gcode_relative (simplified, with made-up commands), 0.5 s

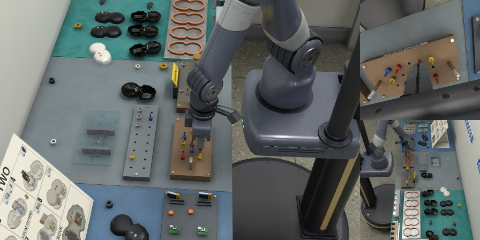R 295 161 867, 1 1 -100, 2 100 1, 2. Base. Camera 313 1020 1902, 3 -67 -74, -100 -5 0

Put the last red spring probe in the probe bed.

G91 G1 X0.4 Y0.3 Z-18.9 A0.0 B0.0 C0.0 S0.0
